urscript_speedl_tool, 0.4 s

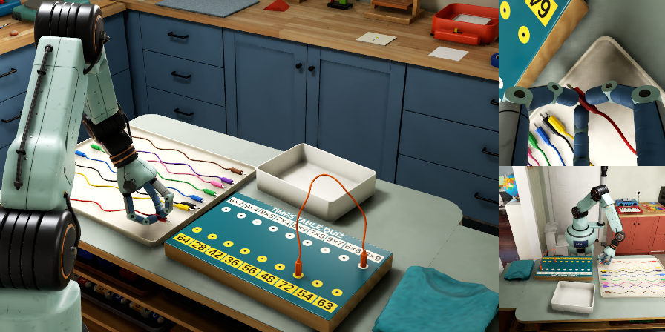R -217 840 1258, 44 87 -21, -80 49 36, 12, tips 0 -13 131, 13 6 132, -13 6 131. Base. Camera 1669, -1 49 87, 100 2 0

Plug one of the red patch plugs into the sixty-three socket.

speedl(in_tool([0.018, -0.128, -0.095, 0.00, 0.00, 0.00]), a=5)
rq_move(255)
set_thumb([0.000, 0.000, 0.000])
set_index([-0.003, 0.001, 0.000])
set_middle([0.000, 0.000, 0.000])
set_base([0.000, 0.000, 0.000])
